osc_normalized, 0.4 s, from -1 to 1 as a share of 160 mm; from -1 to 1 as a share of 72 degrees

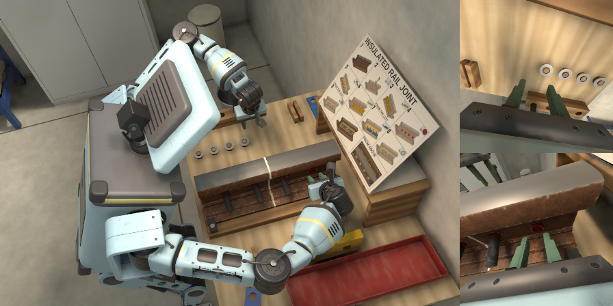R 620 -50 125, -1 82 -58, 100 1 0, 29. L 469 254 132, -1 20 -98, -100 -2 0, 43. Base. Camera 292 -763 1316, 5 61 -79, 97 -23 -12

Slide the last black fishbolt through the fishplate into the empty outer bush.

[0.000, 0.000, 0.000, 0.000, 0.000, 0.000, 0.47, -0.106, 0.423, 0.033, 0.311, -0.001, 0.000, 0.27, 0.000, 0.000, 0.000]
